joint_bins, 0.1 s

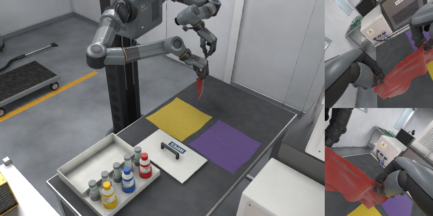R joints 26 73 -40 132 39 -52 55, 539 -156 222, 12 17 -98, 94 29 16, 0, tips 15 40 124, 24 53 125, 6 50 126, -14 43 56. L joints 63 38 -65 126 37 -105 95, 492 -12 261, 0 0 -100, -99 -13 0, 0, tips 15 -44 123, 24 -51 124, 6 -51 125, -14 -43 56. Torso joints 730. Base. Camera 1067 -1325 1039, -42 65 -63, 84 54 0

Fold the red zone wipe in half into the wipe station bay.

135 132 127 127 144 127 112 0 128 128 128 128 128 128 128 128 128 128 128 128 129 127 126 129 128 126 132 0 128 128 128 128 128 128 128 128 128 128 128 128 128 128 128 128
